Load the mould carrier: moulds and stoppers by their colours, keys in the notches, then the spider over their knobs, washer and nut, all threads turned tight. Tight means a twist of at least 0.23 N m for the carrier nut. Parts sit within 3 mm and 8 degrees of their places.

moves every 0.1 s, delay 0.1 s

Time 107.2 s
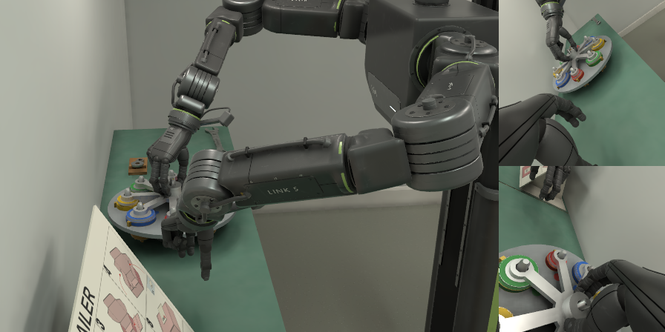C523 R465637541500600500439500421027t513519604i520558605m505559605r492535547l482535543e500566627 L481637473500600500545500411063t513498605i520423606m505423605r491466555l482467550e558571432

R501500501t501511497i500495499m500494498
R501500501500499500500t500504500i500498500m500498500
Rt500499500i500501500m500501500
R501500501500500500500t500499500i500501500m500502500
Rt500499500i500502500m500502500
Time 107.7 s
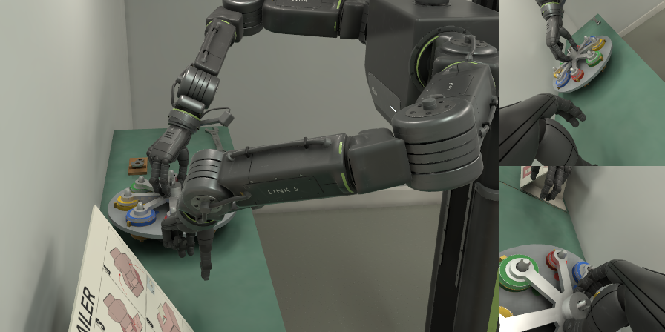C523 R465637541500600500439500421029t513517605i520559605m505559606r492535547l482535543e500566627 L481637473500600500545500411063t513498605i520423606m505423605r491466555l482467550e558571432

Rt500498500i500503500m500503500
Rt500497500i500503500m500504500
R501498501t500498500i500501500m500502500
R501496501t500497500i500503500m500504500r500500502l500499503
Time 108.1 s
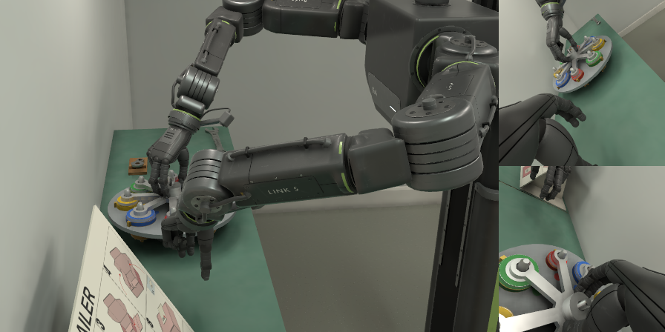C523 R465637541500600500439500421033t513516605i520562605m505562605r492535547l482535543e500567627 L481637473500600500545500411063t513498605i520423606m505423605r491466555l482467550e558571432

R501491501r500499503
R501485501i499503500r500497504l501498505
R502480501t500499500i499503500r500499505
R502481501t500497500i500504500m500503500l500500502
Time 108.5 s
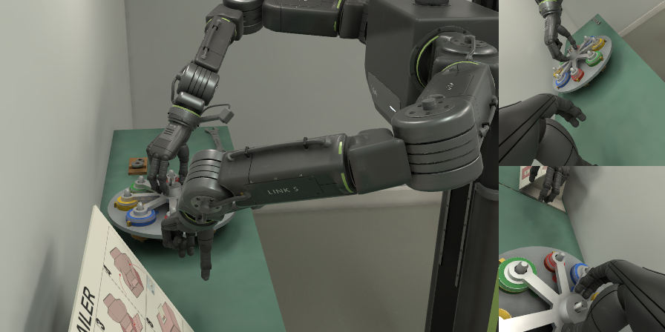C523 R465635541500600500439500421040t513513605i520565605m505566605r492534550l482534546e500565628 L481637473500600500545500411063t513498605i520423606m505423605r491466555l482467550e558571432

R501486501r500501503l500500501
R501492501r500500502l500500501
hold
Rl500500501
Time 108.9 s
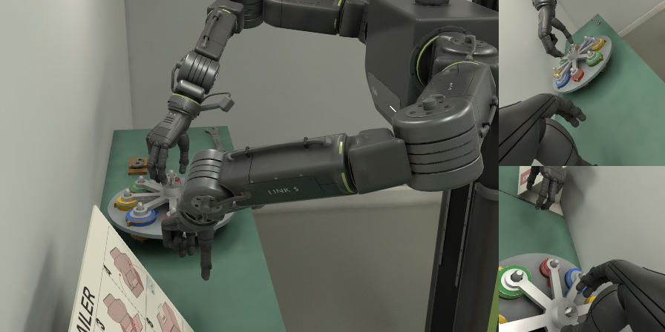C523 R465630541500600500439500421046t513510605i520568605m505569605r492534554l482533548e501562628 L481637473500600500545500411063t513498605i520423606m505423605r491466555l482467550e558571432

Rl500500501
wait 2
Rt500497500i499503501m500496498
Rt500491501i497510501m499484491
Rt500485500i495515500m499473476
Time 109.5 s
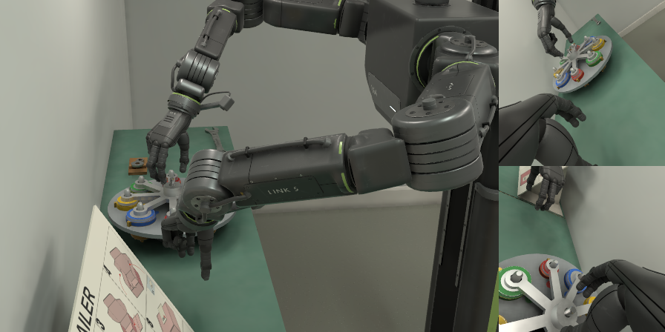C523 R465629541500600500439500421048t512508605i520571606m505566604r492534555l482533550e501562628 L481637473500600500545500411063t513498605i520423606m505423605r491466555l482467550e558571432

Rt500484499i495516498m500474465
Rt500488498i495510498m501486470
Rm501495482
hold
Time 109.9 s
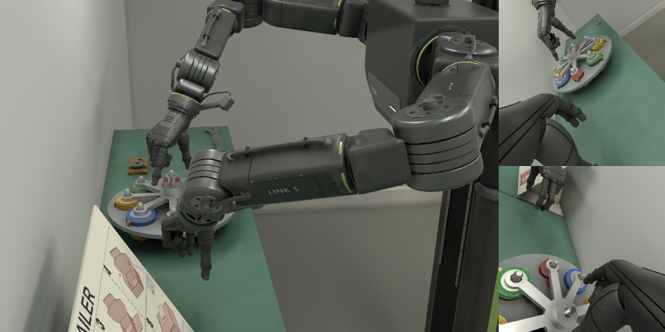C523 R465629541500600500439500421058t512492604i514588604m505538570r492534555l482533550e501562628 L481637473500600500545500411063t513498605i520423606m505423605r491466555l482467550e558571432

Rm500499497
hold
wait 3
R498495507t500508501i500491500
R495492515500501500500t500512497i500484492
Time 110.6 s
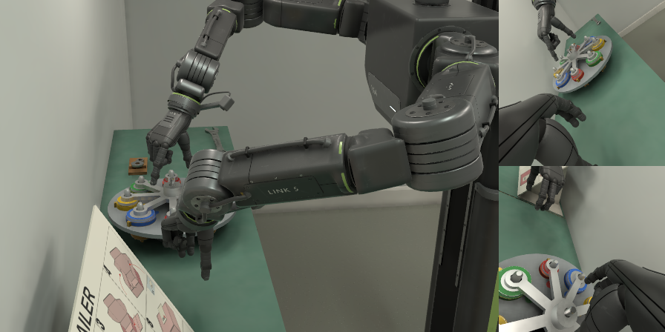C523 R465629541500600500439500421060t512489603i512588604m505536563r492534555l482533550e501562628 L481637473500600500545500411063t513498605i520423606m505423605r491466555l482467550e558571432

R490492529500502500500t500515491i500483487e507493519
R486496541500503500500t500513487i500489488
R481498552500503500500t500510490i500497495
R478499557500503500500t500504495i500498499
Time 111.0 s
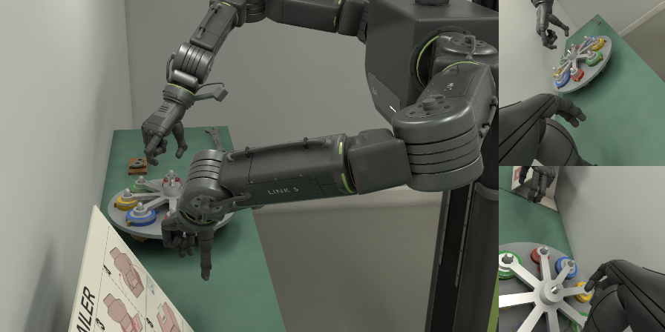C523 R461627552500600500437500422032t513508594i513568592m505536563r492534555l482533550e503560635 L481637473500600500545500411063t513498605i520423606m505423605r491466555l482467550e558571432

R477499560500503500500t500503498
R476500561500504500500e517504531
R477500561500504500500i500499500
R476501561501504500500
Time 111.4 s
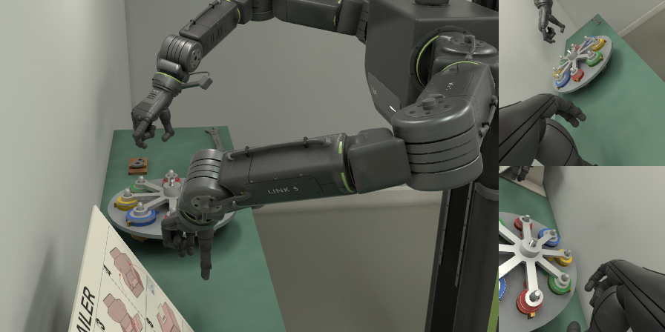C523 R452627573500600499434500425027t513512591i513567592m505536563r492534555l482533550e509562648 L481637473500600500545500411063t513498605i520423606m505423605r491466555l482467550e558571432

R477507559501503500500
R478514558500503500500
R479525556500503500500e508518511
R480532552500504500500e505518506
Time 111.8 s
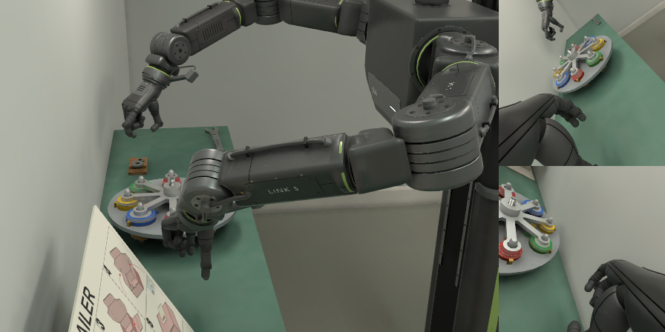C523 R444630594500600499431500428027t513512591i513567592m505536563r492534555l482533550e515566656 L481637473500600500545500411063t513498605i520423606m505423605r491466555l482467550e558571432

R481537549
R483537544501503501500
R487530535
R492521524501502501500
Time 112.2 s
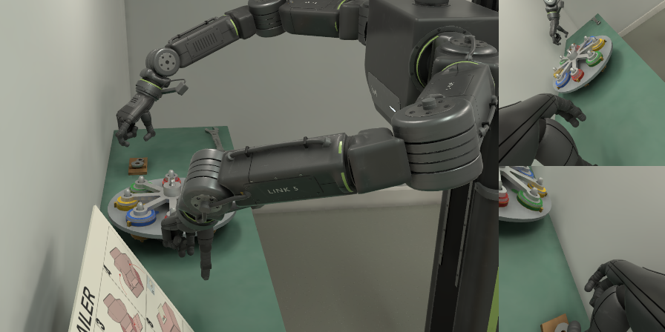C523 R437643611501600499428500431027t513512591i513567592m505536563r492534555l482533550e516574658 L481637473500600500545500411063t513498605i520423606m505423605r491466555l482467550e558571432

R496511513
hold
hold
hold
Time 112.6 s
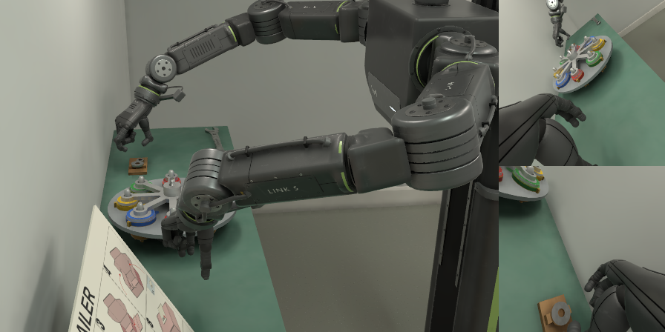C523 R435647616500600500427500432027t513512591i513567592m505536563r492534555l482533550e516578657 L481637473500600500545500411063t513498605i520423606m505423605r491466555l482467550e558571432

hold
hold
R501499499
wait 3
R504506500
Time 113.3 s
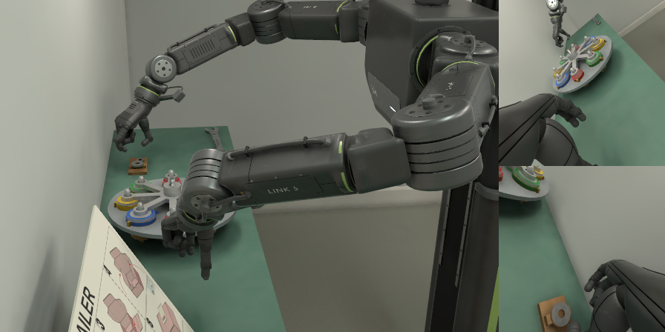C523 R435647616500600500427500432027t513512591i513567592m505536563r492534555l482533550e516578657 L481637473500600500545500411063t513498605i520423606m505423605r491466555l482467550e558571432

R505513500
R505519500
R503520500
R502519500
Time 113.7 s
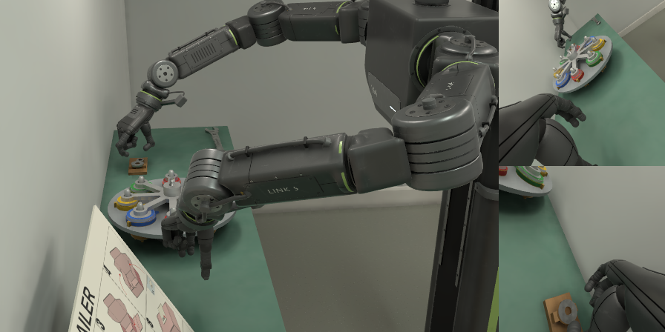C523 R436651616500600500427500431027t513512591i513567592m505536563r492534555l482533550e516580657 L481637473500600500545500411063t513498605i520423606m505423605r491466555l482467550e558571432

R501515500t500502500i500498500
R501510500m500500499
R501506500i500498500m500501500
Rt501504500i501495500
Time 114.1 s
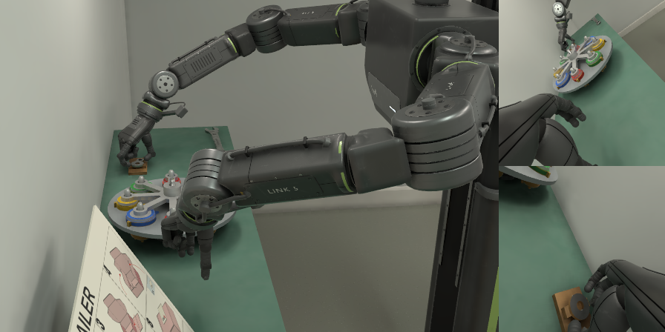C523 R436657616500600500427500432025t513513591i513566592m505536563r492534555l482533550e516583656 L481637473500600500545500411063t513498605i520423606m505423605r491466555l482467550e558571432

Ri501495500
Ri501495500
Rt500502500i500495500m500499500
Rt500502500i500495500
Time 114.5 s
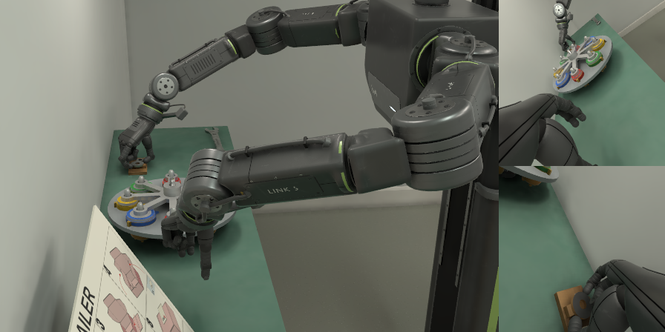C523 R436658616500600500427500432019t514517591i514560592m505537563r492534555l482533550e516584655 L481637473500600500545500411063t513498605i520423606m505423605r491466555l482467550e558571432

Rt500503500i500495500
Rt500500499i500499499
Rt501503499i501497498m500500498r500500498l500500499
Rm500500497l501500498
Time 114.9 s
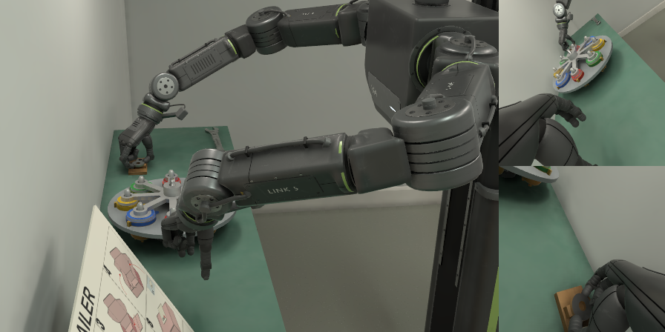C523 R436658616500600500427500432016t513518591i514557592m505536562r492534555l482533550e516584655 L481637473500600500545500411063t513498605i520423606m505423605r491466555l482467550e558571432

Rt501505499i501495499r500500497
Rt500504499m500500497l501500498
Rm500500497r500500498l500500498
R501495500r500500498l500500498
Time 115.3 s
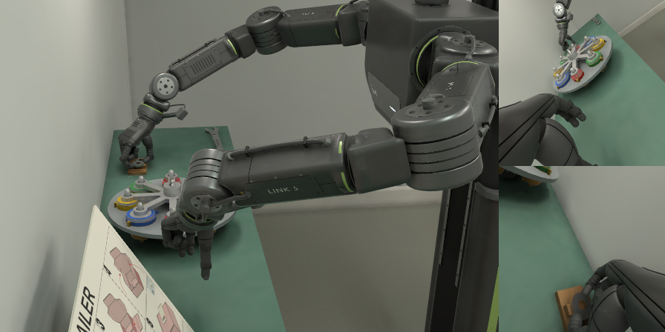C523 R436658616500600500427500432015t514519591i515557592m505536559r492534552l483533548e516584655 L481637473500600500545500411063t513498605i520423606m505423605r491466555l482467550e558571432

R501490500m500500497r500500498l500500498
R503481495e500488503
R506474488e500482504
R511467476m500501499r499501499l500501499e498476503
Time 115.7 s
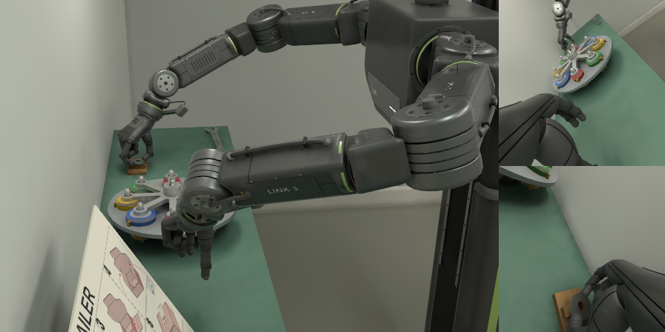C523 R436656616500600500427500431014t514520591i515557592m505536556r492534550l482533545e516582656 L481637473500600500545500411063t513498605i520423606m505423605r491466555l482467550e558571432

R515465464e498474501
R519465454e495472497
R521466449e494472493
R522467447r500501499l500501499
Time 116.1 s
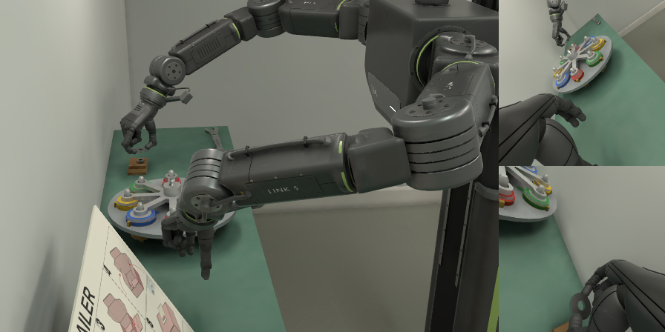C523 R440645606500600500427500432014t514520591i515557592m505537555r491534549l482534544e516572657 L481637473500600500545500411063t513498605i520423606m505423605r491466555l482467550e558571432

R523469447
R524475445
R524481443
R524489441e483489472
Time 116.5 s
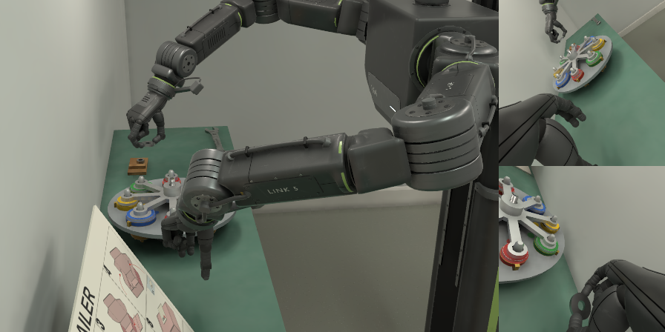C523 R447634587500600501427500432014t514520591i515557592m505537555r492535548l482535544e513564653 L481637473500600500545500411063t513498605i520423606m505423605r491466555l482467550e558571432

R524494440e481491466
R525498440
R525499441
R524499445
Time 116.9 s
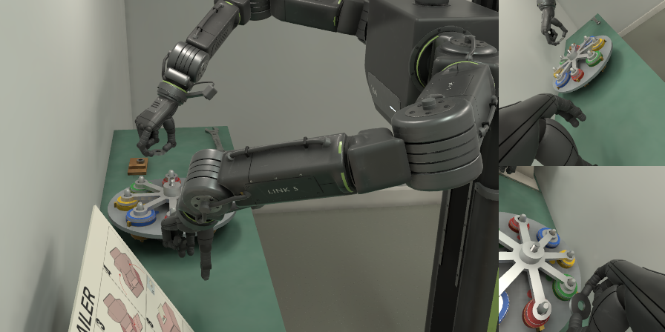C523 R456630563500600501427500432014t514520591i515557592m505537555r492535548l482535544e506561642 L481637473500600500545500411063t513498605i520423606m505423605r491466555l482467550e558571432

R521500451499500500500
R516500463e490502470
R511501475
R506501488
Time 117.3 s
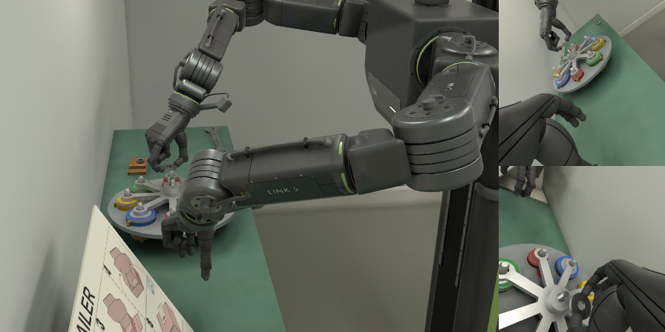C523 R463630546500600500427500432014t514520591i515557592m505537555r492535548l482535544e501562629 L481637473500600500545500411063t513498605i520423606m505423605r491466555l482467550e558571432

R503500496
hold
R501499501
hold
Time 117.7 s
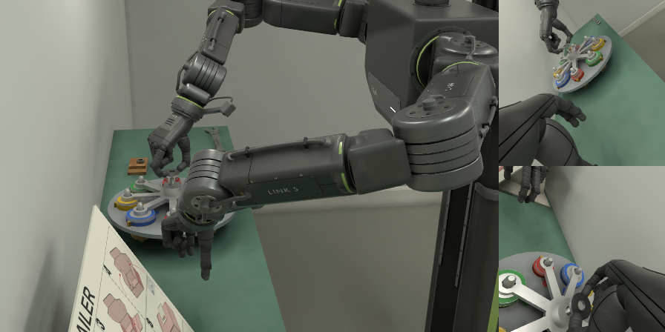C523 R465630541500600500427500432014t514520591i515557592m505537555r492535548l482535544e500562627 L481637473500600500545500411063t513498605i520423606m505423605r491466555l482467550e558571432

hold
hold
R501499502
R501500503
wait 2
R501499501
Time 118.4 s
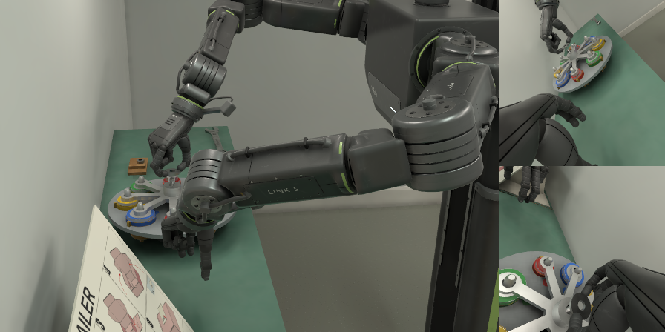C523 R465631542500600500427500432014t514520591i515557592m505537555r492535548l482535544e501562627 L481637473500600500545500411063t513498605i520423606m505423605r491466555l482467550e558571432

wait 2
R499501500
R498503499
R499506499
R500507500
R501507501
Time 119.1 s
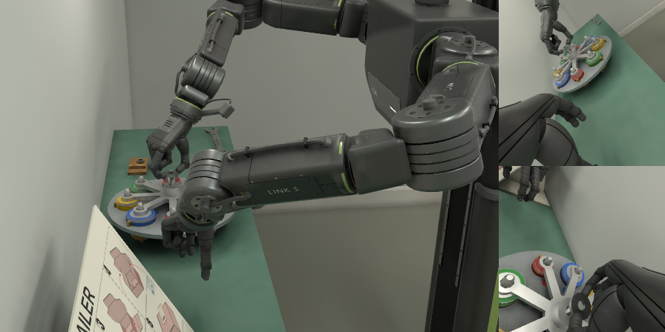C523 R464631541500600500427500432014t514520591i515557592m505537555r492535548l482535544e500563626 L481637473500600500545500411063t513498605i520423606m505423605r491466555l482467550e558571432

R501506501
R501506501
R501508501
R501507502
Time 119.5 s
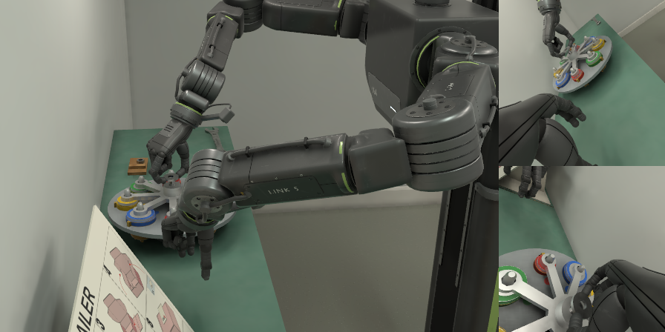C523 R464634541500600500427500432014t514520591i515557592m505537555r492535548l482535544e500564626 L481637473500600500545500411063t513498605i520423606m505423605r491466555l482467550e558571432

R501505501t500504499i500495498
R501503501
R501501501t500503501i500497501m500499508r500499507l501498507
Rt500503501i500497502
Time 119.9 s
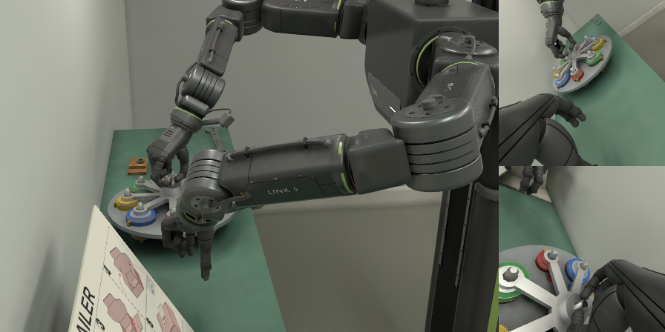C523 R464636541500600500427500432007t514524589i515550590m505537555r492535548l482535544e500566626 L481637473500600500545500411063t513498605i520423606m505423605r491466555l482467550e558571432

Rt500503501m500500506
Rt500503500i500496500r500500502
Rt500498500i500495500
hold
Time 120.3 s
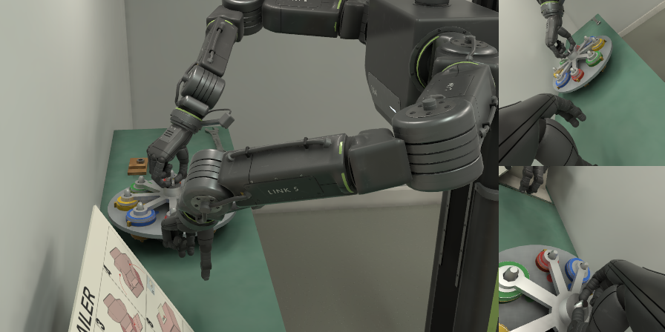C523 R464636541500600500427500432002t514527591i515547592m505536562r492534555l482533550e500566626 L481637473500600500545500411063t513498605i520423606m505423605r491466555l482467550e558571432

Rt500503499i500499499l500500499
Rt501506498i501498498m500500499r500500498
R502498501t500504499i500500499r500500499
R501495501t500498500i499506500
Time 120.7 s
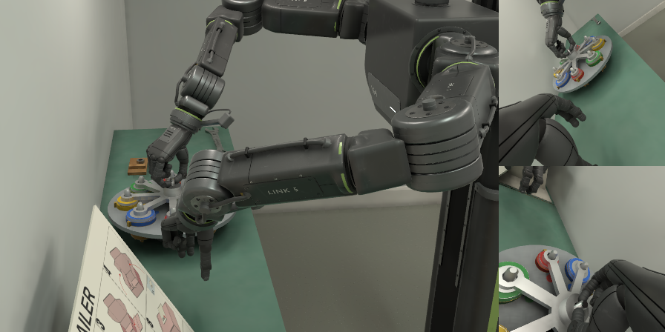C523 R464636541500600500427500432002t514526591i516546592m505536562r492534556l482533550e500566626 L481637472500600500545500411063t513498605i520423606m505423605r491466555l482467550e558571432

R501490501t500495500i498510500m500500501r500500501
R501486501t500494500i499510500l500500501
R500485504500506500500
R498487508500513500500t500498500
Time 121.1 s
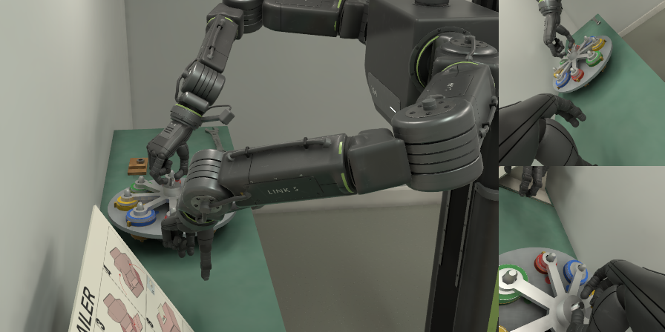C523 R464634541500600500427500431010t514523590i514555592m505536562r492534555l482533550e500564626 L481637473500600500545500411063t513498605i520423606m505423605r491466555l482467550e558571432

R496491515500518500500
R494495522500520500500
R493498526500521500500e503498510
R494500527500521500500
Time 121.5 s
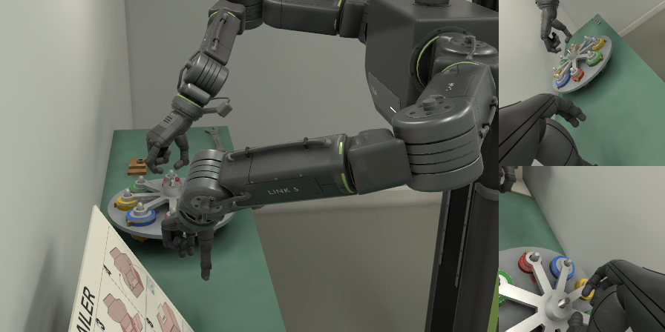C523 R463630545500600500416500446013t514521590i514557591m505536562r492534555l482533550e501563628 L481637472500600500545500411063t513498605i520423606m505423605r491466555l482467550e558571432

R495500523500520500500
R496500518500518500500
R498500511500512500500
hold
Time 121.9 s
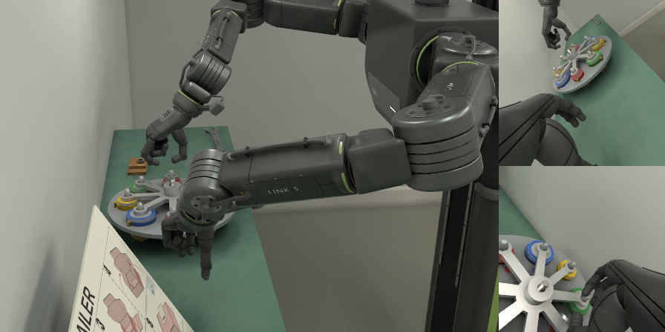C523 R461630553500600499406500467013t514521590i514557591m505536562r492534555l482533550e502563632 L481637473500600500545500411063t513498605i520423606m505423605r491466555l482467550e558571432

R500500502
hold
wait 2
R501499501500501500500t500499502i499502503
Rt500492509i498510510
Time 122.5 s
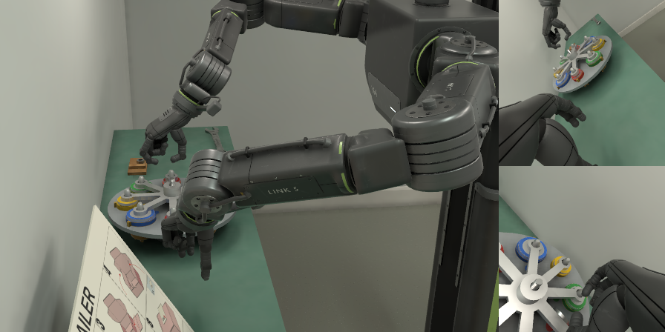C523 R460631555500600500403500474013t514521590i514558592m505536562r492534555l482533550e502563632 L481637473500600500545500411063t513498605i520423606m505423605r491466555l482467550e558571432

Rt501480514i498522513
Rt500473510i500525508
Rt499478504i501520502
Rt498488500
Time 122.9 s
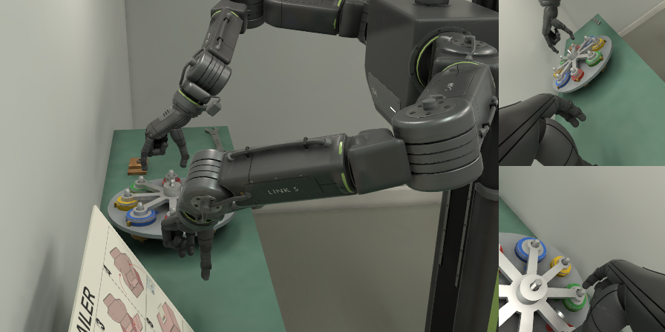C523 R460631555500600500403500475049t514498604i513583605m505536562r492534555l482533550e502563631 L481637473500600500545500411063t513498605i520423606m505423605r491466555l482467550e558571432

Rt499494499
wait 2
R502501501500502500500t500501500i500495501
R502503501500504501500t499507501i499487501
R503504502500506501500t499512501i499483501
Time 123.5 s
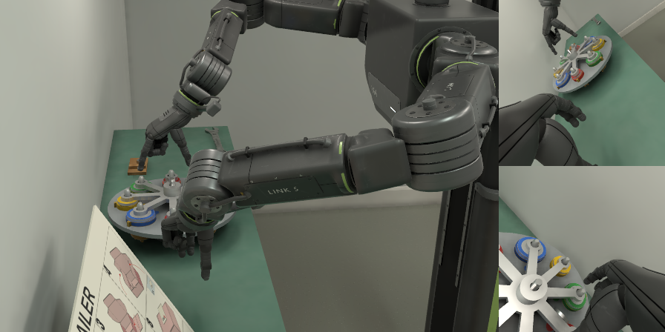C523 R460631555500600500403500476058t513490603i513586604m505536562r492534555l482533550e502563631 L481637473500600500545500411063t513498605i520423606m505423605r491466555l482467550e558571432

R503505502500507500500t500515501i500486501
R503505502500507500500t500513500i500487500
R503504502500506500500t500512500i500488500
Rt500513500i500488500
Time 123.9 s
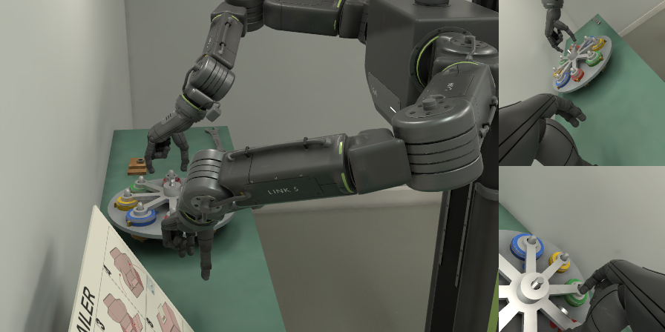C523 R461633555500600500401500484032t513507605i513566605m505536562r492534555l482533550e501565630 L481637473500600500545500411063t513498605i520423606m505423605r491466555l482467550e558571432

Rt500511500i500488500
Rt500509500i500495500
Rt500510500i500495500
Rt500501499i500496499
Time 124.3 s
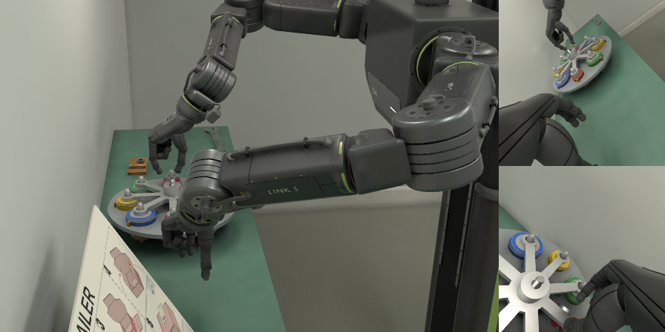C523 R461633555500600500401500486014t513520605i513555605m505536562r492534555l482533550e501565630 L481637473500600500545500411063t513498605i520423606m505423605r491466555l482467550e558571432

Rt500505499i501490498m500500498r500500498l500500498
Rt500503500i500499500m500501500r500499500l500500499
Rm500500501r500500501
Rt500499501i500503501m500500501r500500501l500500501
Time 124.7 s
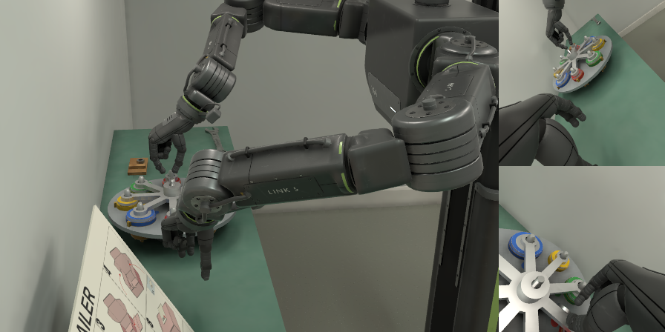C523 R461633555500600500401500486006t513525604i513550605m505537562r492534555l482533549e501565630 L481637473500600500545500411063t513498605i520423606m505423605r491466555l482467550e558571432

R500500501t500504499i500496499m500500499l501500500
R500504501t500502500i500501500m499500500l500500501
R500508500m500500501
R500510500m500500501
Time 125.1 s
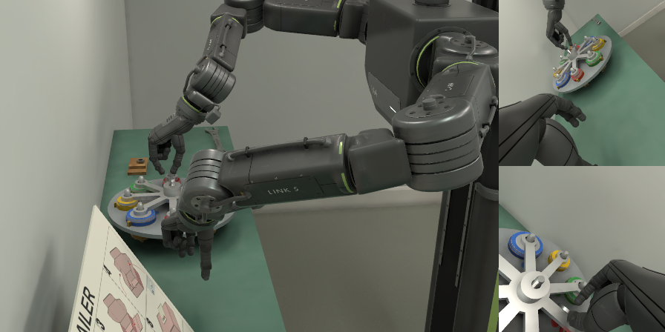C523 R461634555500600500401500486004t513527604i513550605m505537562r492534556l482533550e501566630 L481637473500600500545500411063t513498605i520423606m505423605r491466555l482467550e558571432

R500510501e499502497
R500507501500500500500e499500496
R501505501e499500496
R501503501e500503500
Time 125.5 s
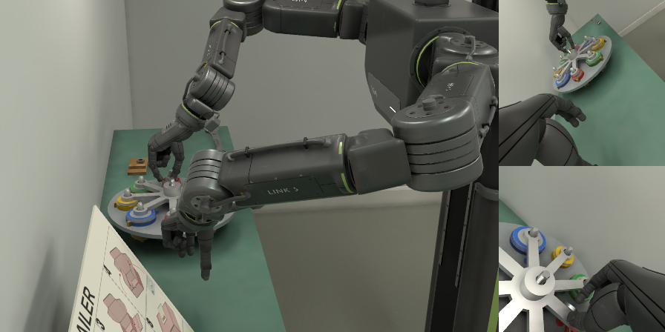C523 R461637555500600500401500486005t513527605i513552605m505537563r492534556l482533550e501567628 L481637473500600500545500411063t513498605i520423606m505423605r491466555l482467550e558572432

hold
hold
hold
hold
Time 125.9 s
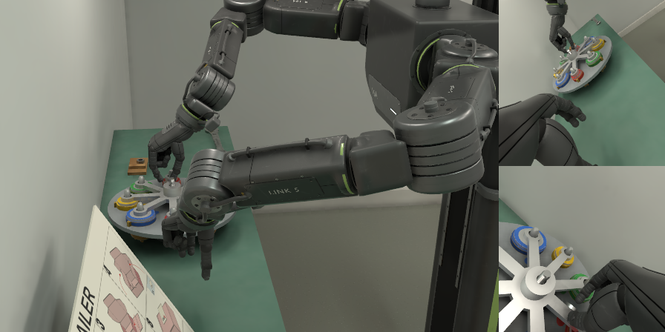C523 R461637555500600500401500486004t512527604i513552605m505537563r492534556l482533550e501567628 L481637473500600500545500411063t513498605i520423606m505423605r491466555l482467550e558572432

R501501501t501499500
R501500501
R500499501
R499498501
R498498501
R498498501
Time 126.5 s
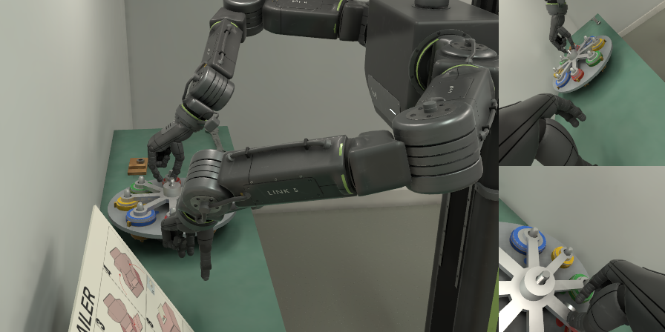C523 R461637555500600500401500486005t513527604i513552605m505537563r492534556l482533550e501567628 L481637473500600500545500411063t513498605i520423606m505423605r491466555l482467550e558572432

R498499501
R497499501t499502500i500498500
R496500500t499504499i500497499m500500499l501500499
R496500500t500508498i501492498m500500497r500500498l501500498
